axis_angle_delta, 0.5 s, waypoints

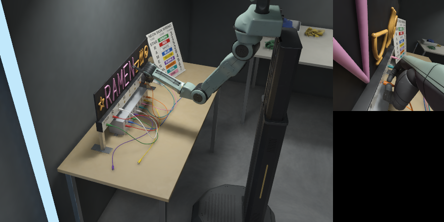R 680 -347 1010, 41 -14 -90, -24 -97 4, 0, tips 21 42 129, 25 66 132, 8 54 76, -14 52 68. Base. Camera 230 1709 2305, 11 -80 -59, -99 -14 0

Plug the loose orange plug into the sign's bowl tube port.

position: 0.8 -0.3 0.2; rotation: -0.49 -0.79 0.37 0.4; thumb: 0.5 1.9 -1.1; index: 0.5 -2.0 -1.4; middle: 0.0 0.0 0.2; ring: 0.0 -0.1 0.1
base: 0.0 0.0 0.0
